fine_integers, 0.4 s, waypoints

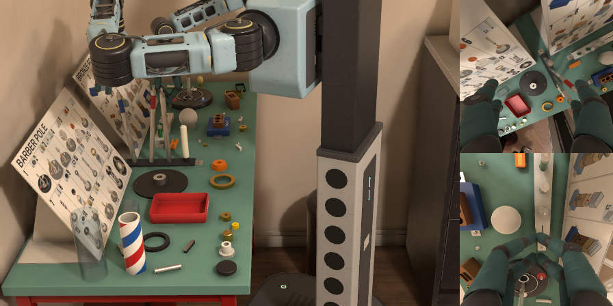R 544 -162 93, 1 0 -100, 91 41 1, 0, tips 19 -5 130, 19 6 130, -19 6 130, -19 -5 130. L 473 162 282, 0 0 -100, -10 -100 0, 112, tips 19 66 131, 19 -66 131, -19 -66 131, -19 66 131. Base. Camera -556 1457 906, 43 -77 -47, -89 -46 -5
54377,-16225,9298,17025,26301,84,0,1853,-516,12970,1857,577,13044,-1857,606,13039,-1857,-497,13045,47262,16173,28158,31368,-1531,-28,11170,1857,6609,13105,1857,-6611,13103,-1857,-6612,13102,-1857,6592,13087,0,0,0

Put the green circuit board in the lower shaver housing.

44816,-17250,11599,16878,26344,348,0,1853,2242,11000,1857,-3350,9499,-1857,-3321,9491,-1857,3507,9397,47210,16148,28192,31369,-1530,-22,11170,1857,6612,13103,1857,-6616,13100,-1857,-6616,13100,-1857,6575,13060,-2,2,0
